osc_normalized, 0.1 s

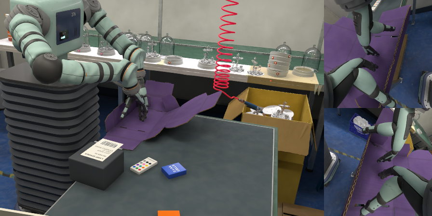R 445 -155 858, -16 -28 -95, 50 81 -32, 81, tips 13 -11 103, 18 89 104, 4 90 105. L 414 -44 869, -33 18 -93, -80 46 38, 81, tips 13 11 103, 18 -88 105, 3 -89 106. Base. Camera 899 -1275 1416, -26 88 -39, 95 30 4

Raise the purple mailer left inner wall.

[0.000, 0.000, 0.000, 0.000, 0.000, 0.000, -1.00, 0.000, 0.000, 0.000, 0.000, 0.000, 0.000, 0.000, 0.000, 0.000, 0.005, 0.002, -0.006, 0.023, 0.044, 0.018, -1.00, -0.001, -0.006, 0.002, 0.000, 0.000, 0.000, 0.000, 0.000, 0.000, 0.000, 0.000, 0.000]
